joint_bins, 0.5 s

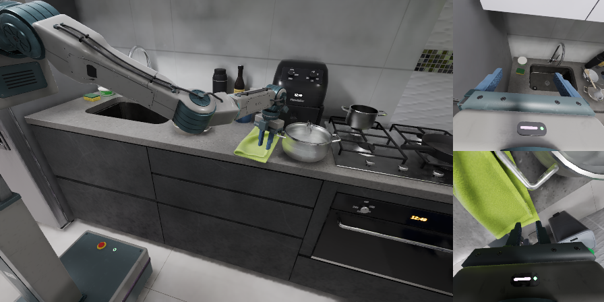R joints 14 63 57 60 -93 1, 428 -787 969, -7 4 -100, -50 -87 0, 30. L joints 34 137 125 118 -47 33, 426 389 1566, 82 0 -58, 0 -100 -1, 110. Torso joints 874. Camera -368 -835 1411, 82 22 -52, 28 -96 3

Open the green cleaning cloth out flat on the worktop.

128 126 126 125 133 109 63 128 128 128 128 128 128 255 128
